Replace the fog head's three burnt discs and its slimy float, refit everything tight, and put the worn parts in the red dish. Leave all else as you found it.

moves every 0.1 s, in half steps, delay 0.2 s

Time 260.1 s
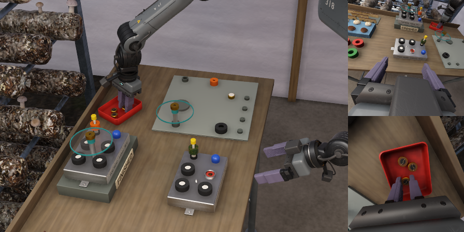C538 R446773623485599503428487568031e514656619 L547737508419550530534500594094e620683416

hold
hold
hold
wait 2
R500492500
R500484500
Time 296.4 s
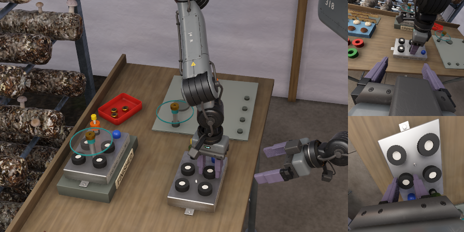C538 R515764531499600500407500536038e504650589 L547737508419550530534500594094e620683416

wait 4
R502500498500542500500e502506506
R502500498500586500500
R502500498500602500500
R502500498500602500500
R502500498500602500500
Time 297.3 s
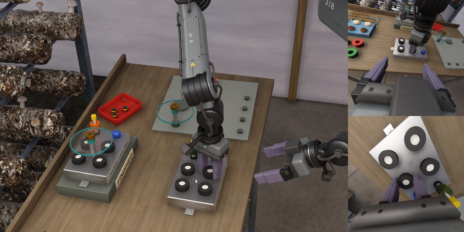C538 R515764531499600500436500577038e506653591 L547737508419550530534500594094e620683416

R502500498500604500500
R502500498500604500500e513522515
R502500498500602500500
R502500498500602500500
R502500498500604500500
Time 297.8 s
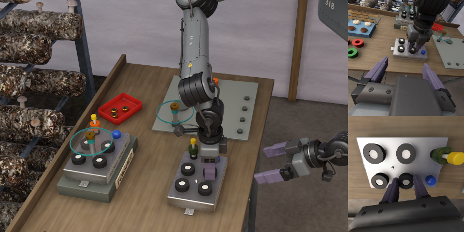C538 R515765531500600500526500596038e510661596 L547737508419550530534500594094e620683416

R502500498500604500500
R502498498500602500500
R502498498500602500500e515520509
R502498498500604500500
R502498498500604500500
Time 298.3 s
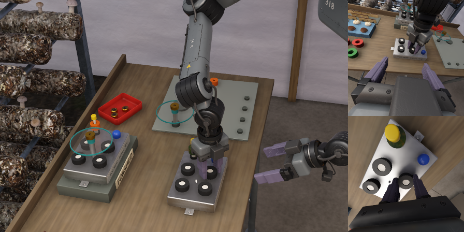C538 R515765531500600501594500533038e515667599 L547737508419550530534500594094e620683416

R502498498500602500500
R502498498500602500500
R502498498500604502500
R502498498500604502500e516518505
R502498500500604500500e506506502
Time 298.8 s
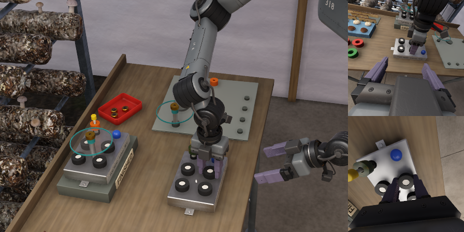C538 R515765531501600500581500441038e520674601 L547737508419550530534500594094e620683416

R502498500500602500500e504502502
R502498500500594500500
R502498500500560500500
R502498500500524500500
R500498498
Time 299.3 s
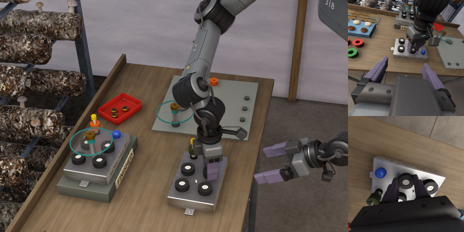C538 R515765531500600500513500401039e523676601 L547737508419550530534500594094e620683416

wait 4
R498496498
hold
hold
R498496498500502500513
hold
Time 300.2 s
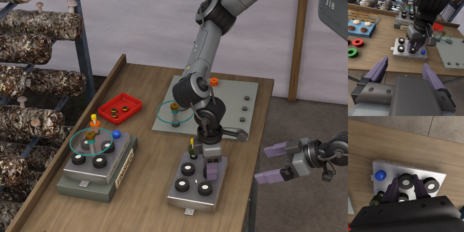C538 R515765531500600500510500400038e523676601 L547737508419550530534500594094e620683416

hold
hold
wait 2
R502502500
hold
hold
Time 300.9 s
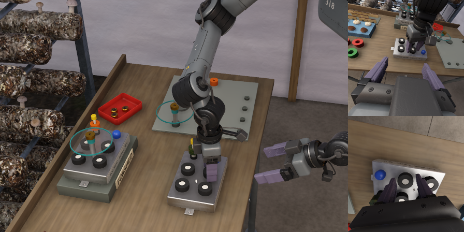C538 R515764530500600500509500400051e523676601 L547737508419550530534500594094e620683416

R500500502
hold
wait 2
R500502502
hold
hold
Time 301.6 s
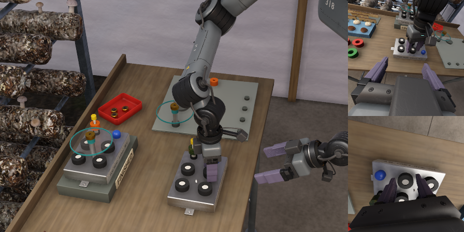C538 R515764530500600500509500400051e523676601 L547737508419550530534500594094e620683416

hold
R500486500 L491506517500500500460
R500470500500498500480 L482514537500500500460
R496452506500494500500e472468504 L469522560500500500460
R493442512500490500500e457446511 L460530572
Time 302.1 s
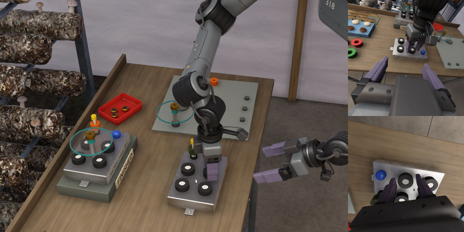C538 R515761530500600500510500400051e522676602 L545739512419550530534500594094e618685420

R482438529500486500500e453430525 L454534577500500500468
R473442550500486500500e456418541 L452534577
R466458566502486500500e465416552 L448536575
R464478572502486498500e483434557 L444536569
R468496562500486498500e501462552 L442538563
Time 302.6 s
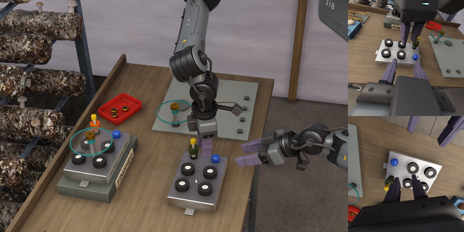C538 R509747541499600500522500402031e511656610 L532748532418550530534500594048e608695440

R475510548500488500500e508484540 L437538558
R485524525500494500500 L437538548
R494530506 L436536536
R500526498 L443526525
R502516500 L453516519
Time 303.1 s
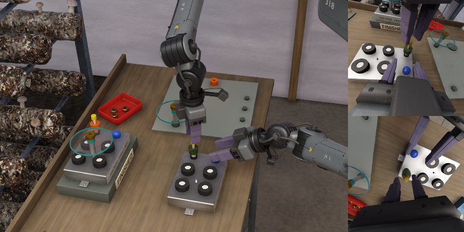C538 R504750551500600500529500404031e512652618 L515758547418550530534500594048e598698459

R500508500 L457512517
R500502500 L457512517
L467506512
L480502507
L494502502
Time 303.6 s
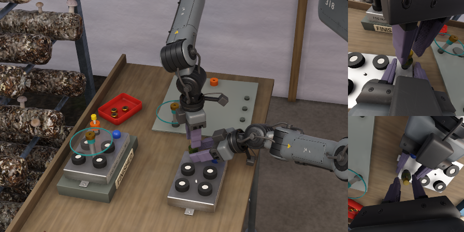C538 R504752551500600500529500404031e512654618 L503762551419550530534500594048e592697468

hold
hold
R500500500500498500468 L500500500500500500460
L500500500500500500460
R500500500500500500500 L500500500500500500460
hold
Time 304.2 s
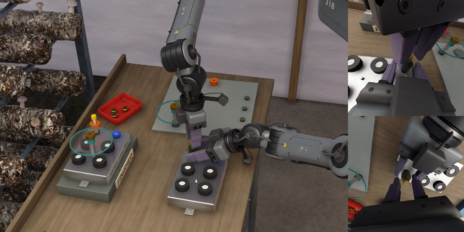C538 R504752551500600500530500405031e512654618 L502762552419550530534500594048e592697469

hold
L500500500500500500467
hold
hold
hold
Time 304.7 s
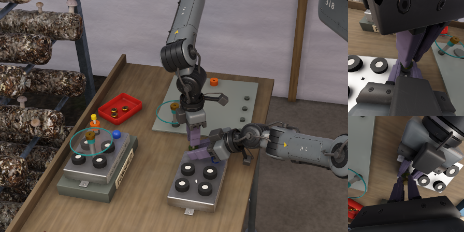C538 R504752551500600500530500405015e512654618 L502762552419550530534500594029e592697469

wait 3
L500506500e492498500
L500512500
R500496500
R500492500
R500488500
R500482500
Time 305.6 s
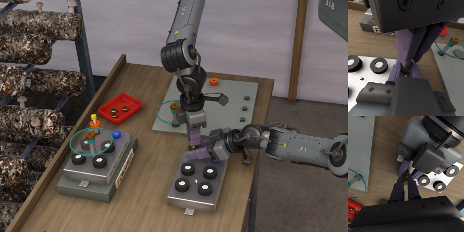C538 R504752551500600500530500405015e512654618 L502762552418549530534500594029e591696469

R500482502
R500488500
R500486500
R502484500
R500488502 L502508498
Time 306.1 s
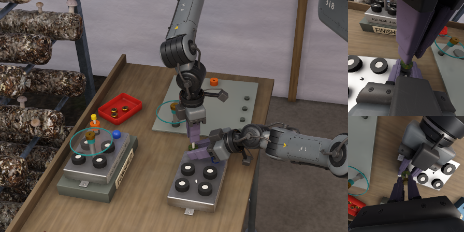C538 R504748551500600500530500405015e512652619 L502762552418549530534500594029e591696469

R500490502 L502504498498500498519
L500502498
hold
hold
hold
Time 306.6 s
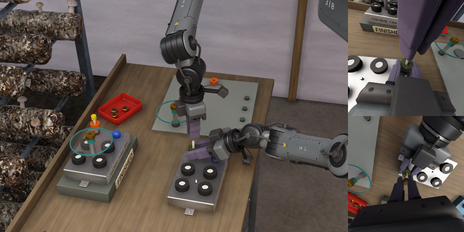C538 R504746551500600500530500405015e512651619 L502762552418550530534500594035e591696469

hold
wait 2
R507500522500486500500 L522494493
R513504547500472500500 L543486479
R522518575500468500500 L564480464
R525530591500468500500 L573472452
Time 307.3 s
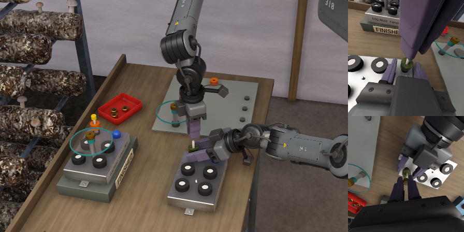C538 R504746555500600500537500407015e513650624 L505761550419550530534500594048e593697465

R528538599500468500500e544480576 L575466442e537496416
R528542599498468500500e544478570 L573464438e535490416
R526548595500466500500 L566462434e539484418
R525556587500466500500 L566462432500500500500e541480419
R520564567500468500500 L564460428e544476421
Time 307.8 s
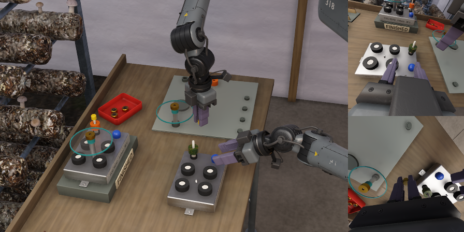C538 R511755580500600500563500423015e525645643 L524753536419550530535500594048e604696443

R511566545500470500500 L560460426e544470423
R505554520500480500500 L558460425e546464425
R500540504 L554460427e546460429
R500526500 L543468441e537466444
R500514500 L530476458
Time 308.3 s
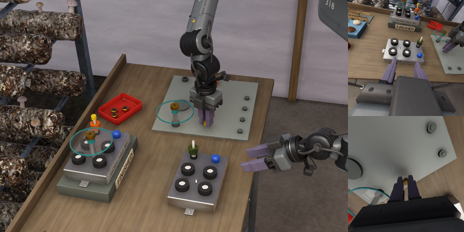C538 R515771593500600500580500440015e528649644 L542741516419550530535500594048e616687422

L515488479
hold
hold
hold
R498502500500500500517
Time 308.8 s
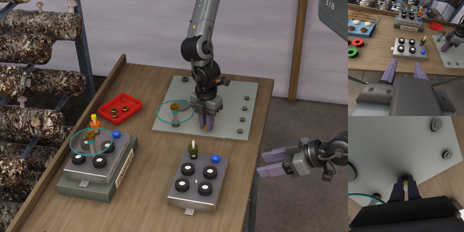C538 R515774593500600500580500440015e528650644 L547737508419550530535500594048e620683417

hold
hold
L500498500
R500500500
hold
hold
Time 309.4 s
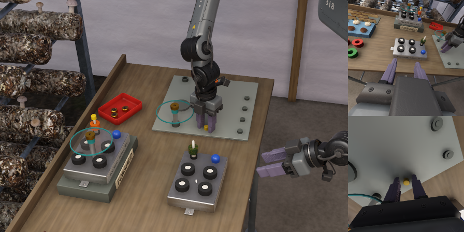C538 R515774593500600500580500440032e528650644 L547737508419550530535500594048e620683417

hold
R500484500
R500468498500498500512
R495448484500486500500
R490434467500474500500
R483432441500468500500
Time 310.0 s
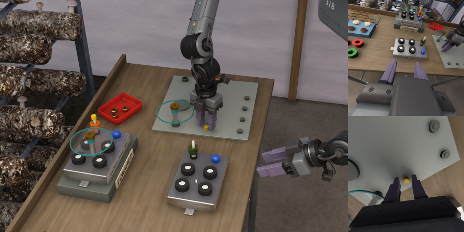C538 R515769592500600500581500442032e528647646 L547737508419550530535500594048e620683417

R477440421500466500500
R475448407500466500500
R474454403500468500500
R474460403502468500500e445502421
R474468403502468500500
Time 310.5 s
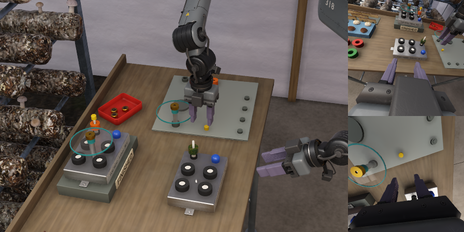C538 R509752573500600500595500469044e518646635 L547737508419550530534500594048e620683417

R477488417500468500500
R484510439500470500500
R492528468500482500500
R497538488500494500500
R500546502
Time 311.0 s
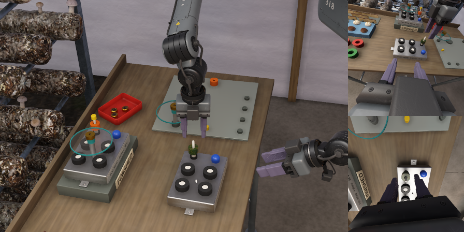C538 R504749551500600501600500498044e510648617 L547737508419550530534500594048e620683417

R500546502
R500536502
R500520500
R500508500
R500502500
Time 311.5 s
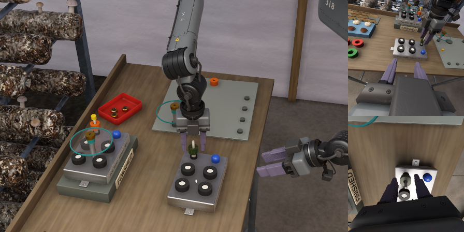C538 R504760551500600501600500499044e511653615 L547737508419550530534500594048e620683417

hold
R500500500500500500460
R500500500500500500460
R500500500500500500460
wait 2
R500500500500500500464
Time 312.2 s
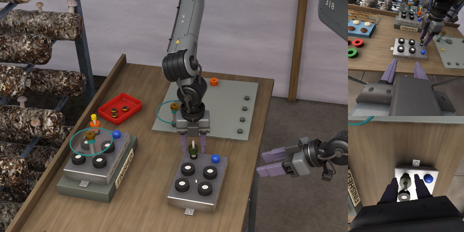C538 R504760551500600501600500499035e511654615 L547737508419550530535500594048e620683417

hold
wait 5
R500490500
R500480500
R500468500
R500458500e492474508
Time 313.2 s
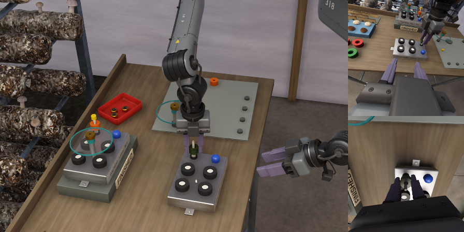C538 R504759551500600501600500499028e511653615 L547737508419550530535500594048e620683417

R500456500
R496460502
R487464517500504502500
R474464538500508506500
R457474561502512508500
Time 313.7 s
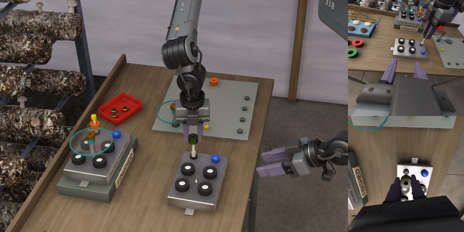C538 R503748552499600500600501498028e510647619 L547737508419550530535500594048e620683417

R444488573502512508500
R440498580500510506500
R443502581500510508500
R441506584500512508500e523480545
R441510582500512508500
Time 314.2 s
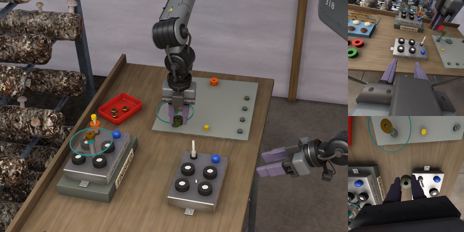C538 R490744570493600502599507488028e515641633 L547737508419550530535500594048e620683417

R441510582500510508500
R443512581501510510500
R443514581501510510500
R443514581500510508500
R440514580500512508500
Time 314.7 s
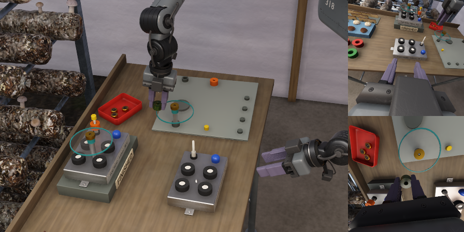C538 R473746592485599503596515478028e521638642 L547737508419550530535500594048e620683417

R441516582500512508500e504498506
R442520579500510508500e502500502
R442522577500510508500e500508496
R446528577500510508500e500514492
R446532575499510510500e495520486
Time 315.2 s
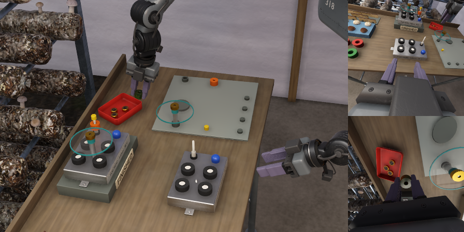C538 R457751615479598505592522468028e522639643 L547737508419550530535500594048e620683417

R455540561499510510500
R468544542500510508500
R485536519500506506500
R496520504
R500510500500502500500
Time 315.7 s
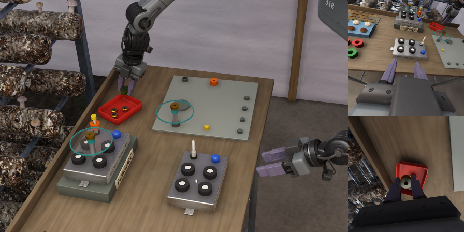C538 R445761631472596507587528460028e520646637 L547737508419550530535500594048e620683417

hold
R500502498
hold
hold
hold
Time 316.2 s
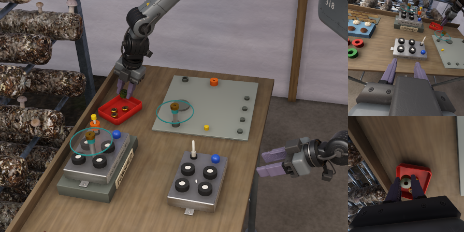C538 R445763631472596507587529459028e520647636 L547737508419550530535500594048e620683417

R504492500
R506486500
R502494502
R500508500
R500510498
R502506500
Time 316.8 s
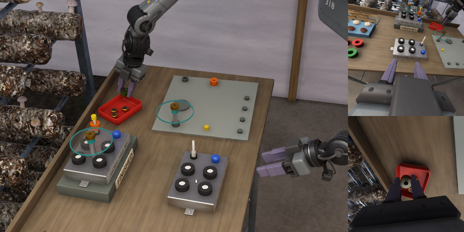C538 R446762631472596507587529459028e521646637 L547737508419550530535500594048e620683417

hold
R500502500
hold
hold
R500490502
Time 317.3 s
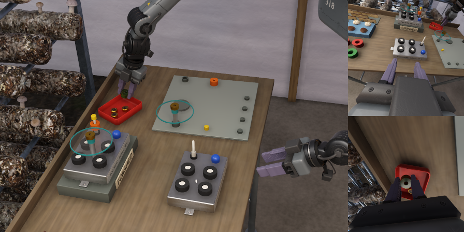C538 R446764631472596507587529459028e520647637 L547737508419550530535500594048e620683417

R498484502
R498494502
R500506500
R500510500
R500506500
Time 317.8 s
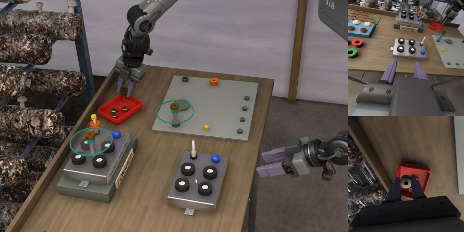C538 R446762631472596507587529459028e521646638 L547737508419550530535500594048e620683417

hold
R500502500
hold
R500500500
R500498500
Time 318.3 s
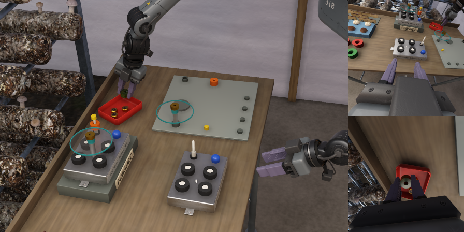C538 R446763631472596507587529459028e521647637 L547737508419550530535500594048e620683417

R500492500
R500486500
R500494500
R500506500
R500510498
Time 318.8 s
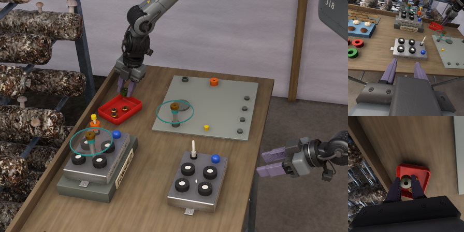C538 R446762631472596507587529459028e521646638 L547737508419550530535500594048e620683417

R502508500
hold
R500500500
hold
hold
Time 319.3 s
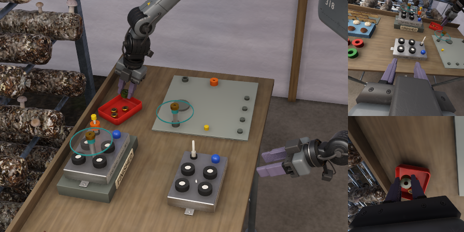C538 R446763631472596507587529459028e521647637 L547737508419550530535500594048e620683417

R500514500
R500528502
R500536500
R500536500
R500526500
R500516500
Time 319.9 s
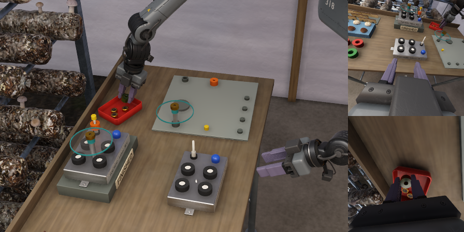C538 R446770631472596507587528459028e520652633 L547737508419550530534500594048e620683417

hold
R500502500
hold
hold
R500500500500500500510
R500500500500500500507
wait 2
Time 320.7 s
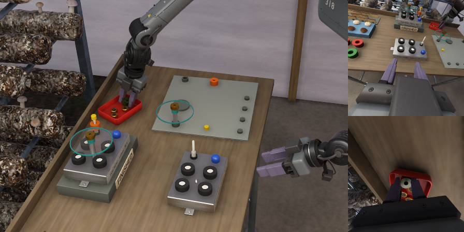C538 R446773631472596507587529459028e520654631 L547737508419550530535500594048e620683417

hold
hold
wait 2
R500492500
R500484500
R498476502
